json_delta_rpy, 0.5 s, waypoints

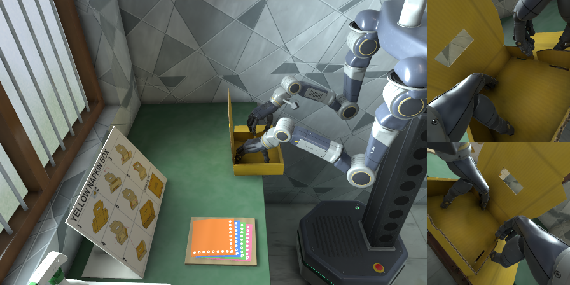R 477 -94 851, 13 4 -99, 93 34 14, 34, tips 14 21 124, 21 71 126, 4 70 125, -12 72 122, -28 73 109. L 509 50 815, 2 -5 -100, -91 40 -4, 96, tips 15 13 122, 21 -106 124, 4 -105 126, -12 -107 121, -28 -104 102. Base. Camera 560 1091 1730, 8 -78 -62, -100 -6 -6

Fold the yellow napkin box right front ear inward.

{"right": {"position": {"x": -14.6, "y": 48.3, "z": -1.9}, "rotation": {"roll": -0.1, "pitch": 0.0, "yaw": 5.5}, "grip": 0.34, "thumb": {"thumb_x": 1.0, "thumb_y": 2.0, "thumb_z": 0.0}, "middle": {"middle_x": -0.1, "middle_y": 0.8, "middle_z": 0.5}, "ring": {"ring_x": 0.0, "ring_y": 0.3, "ring_z": 0.0}}, "left": {"position": {"x": -5.4, "y": 0.8, "z": -17.0}, "rotation": {"roll": 0.4, "pitch": 2.6, "yaw": -0.4}, "grip": 0.92, "thumb": {"thumb_x": -1.1, "thumb_y": -4.8, "thumb_z": 1.2}, "index": {"index_x": -0.1, "index_y": -0.3, "index_z": 0.5}, "middle": {"middle_x": 1.0, "middle_y": 8.0, "middle_z": 2.0}, "ring": {"ring_x": 0.0, "ring_y": 0.4, "ring_z": 0.4}, "little": {"little_x": -0.1, "little_y": 0.4, "little_z": 0.0}}, "base": {"forward": 0.0, "left": 0.1, "turn_left": 0.0}}
